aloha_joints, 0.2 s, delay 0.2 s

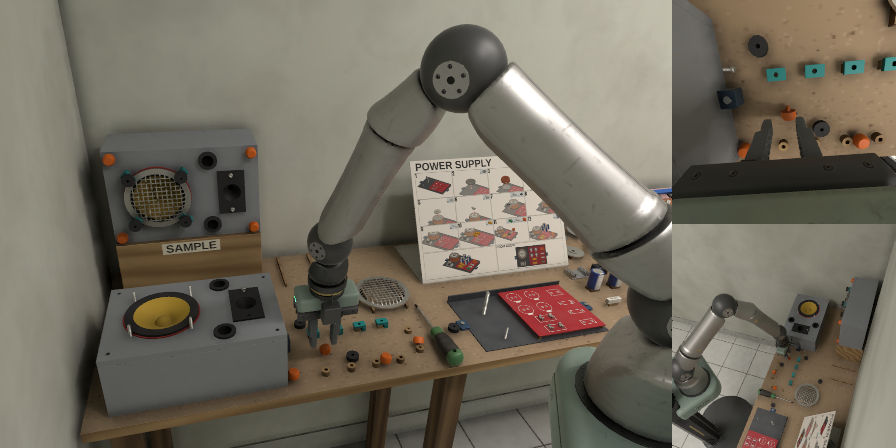R joints 4 46 -10 109 8 22 39, 529 -118 47, 6 -8 -100, -83 -55 0, 29. Torso joints 566. Base. Camera 295 597 670, 26 -85 -45, -95 -31 4
[0.073, 0.798, -0.168, 1.903, 0.134, 0.380, 0.680, 0.27, 0.566, 0.000, 0.000, 0.000]

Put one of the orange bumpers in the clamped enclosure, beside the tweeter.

[0.076, 0.831, -0.171, 1.902, 0.137, 0.350, 0.681, 0.26, 0.566, 0.000, 0.000, 0.000]
